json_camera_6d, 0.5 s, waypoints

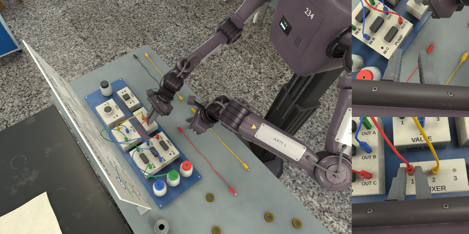R -115 12 1109, -51 73 46, -60 -69 42, 12. L 43 25 961, -52 25 82, 40 -78 49, 24. Base. Camera 1046, 1 -52 -85
{"right": {"position": [-0.115, 0.012, 1.109], "rotation": [-0.620, 0.064, -0.782, -0.597, -0.685, 0.417], "gripper": 0.012}, "left": {"position": [0.043, 0.025, 0.961], "rotation": [-0.759, -0.575, -0.305, 0.396, -0.780, 0.485], "gripper": 0.024}, "base": [0.000, 0.000, 0.000]}

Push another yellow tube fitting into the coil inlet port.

{"right": {"position": [-0.116, 0.014, 1.116], "rotation": [-0.620, 0.064, -0.782, -0.598, -0.684, 0.418], "gripper": 0.000}, "left": {"position": [0.043, 0.025, 0.962], "rotation": [-0.760, -0.575, -0.304, 0.398, -0.780, 0.483], "gripper": 0.024}, "base": [0.000, 0.000, 0.000]}
